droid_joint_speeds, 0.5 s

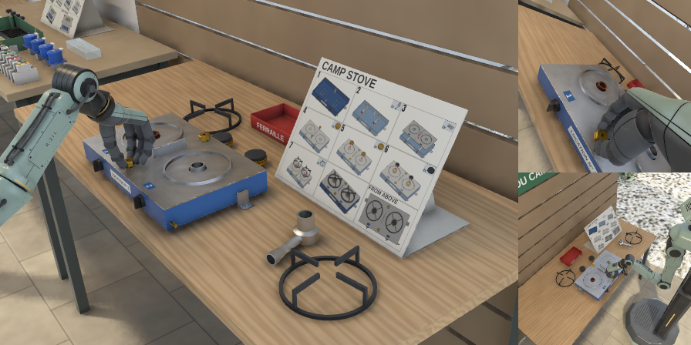R joints -16 -9 134 4 -88 -6, 451 141 906, 0 0 -100, 92 39 0, 16, tips 19 39 148, 28 77 150, 5 71 149, -17 68 145. Torso joints 662. Base. Camera -78 -1112 1558, 51 72 -47, 79 -61 -6

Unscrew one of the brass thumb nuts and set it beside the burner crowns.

[0.32, 0.16, -0.16, 0.68, -0.25, -0.96, 1.00, 0.001, 0.005, -0.002, 0.000, -0.003, -0.002, 0.000, 0.000, 0.000, 0.000, 0.000, 0.000, 0.000, 0.000, 0.000, 0.000]
